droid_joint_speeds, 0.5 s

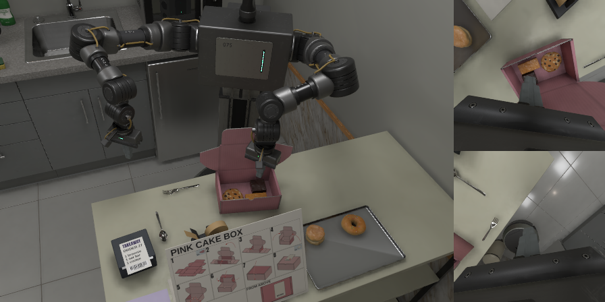R joints 112 49 -120 106 -74 11 -23, 500 -378 172, -1 0 -100, -21 -98 0, 0. L joints 110 11 -114 93 -69 19 -31, 540 104 192, 0 0 -100, -37 -93 0, 0. Torso joints 791. Base. Camera 1426 29 1194, -70 -4 -71, -10 99 5

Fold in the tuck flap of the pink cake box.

[0.01, 0.03, 0.00, 0.02, -0.01, -0.01, 0.01, 1.00, -0.02, -0.21, 0.01, -0.20, 0.01, 0.06, -0.12, 1.00, 0.000, 0.000, 0.000, 0.140]
